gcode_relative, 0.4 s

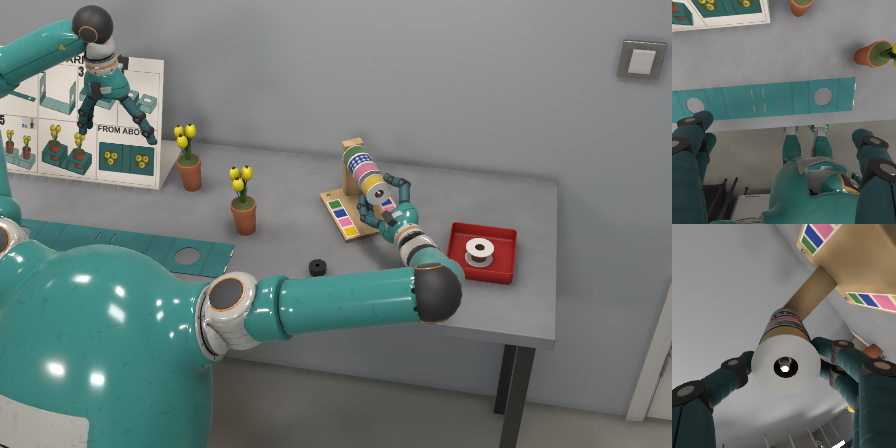R 575 -330 125, 77 64 0, -45 55 -71, 49, tips 0 -33 145, 12 33 147, -12 33 147. L 408 163 289, 0 0 -100, 0 -100 0, 126, tips 0 75 145, 12 -74 147, -12 -74 147. Base. Camera -768 -719 1272, 70 25 -66, 32 -95 -2

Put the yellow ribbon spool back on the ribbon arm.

T1 G91 G1 X6.9 Y6.2 Z-0.5 A0.0 B0.0 C0.0 S34.0
